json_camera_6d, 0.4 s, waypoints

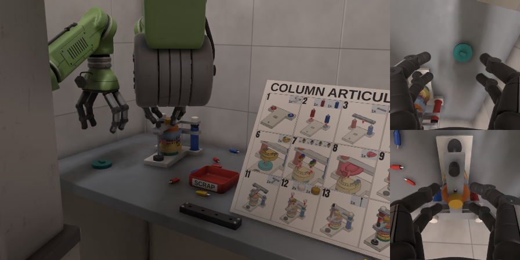R -83 -36 1057, 9 88 47, -92 -11 38, 44, tips 18 -30 147, 18 30 146, -18 30 146, -18 -30 146. L -246 -14 983, -1 97 25, -92 -11 38, 74, tips 18 45 147, 18 -45 147, -18 -45 147, -18 45 147. Base. Camera 364, 1 -97 -25
{"right": {"position": [-0.083, -0.036, 1.057], "rotation": [-0.381, 0.471, -0.796, -0.920, -0.105, 0.378], "gripper": 0.044, "thumb": [0.018, -0.030, 0.147], "index": [0.018, 0.030, 0.146], "middle": [-0.018, 0.030, 0.146], "ring": [-0.018, -0.030, 0.146]}, "left": {"position": [-0.246, -0.014, 0.983], "rotation": [-0.400, 0.223, -0.889, -0.916, -0.110, 0.385], "gripper": 0.074, "thumb": [0.018, 0.045, 0.147], "index": [0.018, -0.045, 0.147], "middle": [-0.018, -0.045, 0.147], "ring": [-0.018, 0.045, 0.147]}, "base": [0.000, 0.000, 0.000]}

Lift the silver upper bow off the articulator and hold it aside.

{"right": {"position": [-0.083, -0.023, 1.060], "rotation": [-0.390, 0.468, -0.793, -0.916, -0.114, 0.384], "gripper": 0.044, "thumb": [0.018, -0.030, 0.147], "index": [0.018, 0.030, 0.146], "middle": [-0.018, 0.030, 0.146], "ring": [-0.018, -0.031, 0.147]}, "left": {"position": [-0.246, -0.014, 0.984], "rotation": [-0.400, 0.223, -0.889, -0.916, -0.110, 0.385], "gripper": 0.074, "thumb": [0.018, 0.045, 0.147], "index": [0.018, -0.045, 0.147], "middle": [-0.018, -0.045, 0.147], "ring": [-0.018, 0.045, 0.147]}, "base": [0.000, 0.000, 0.000]}
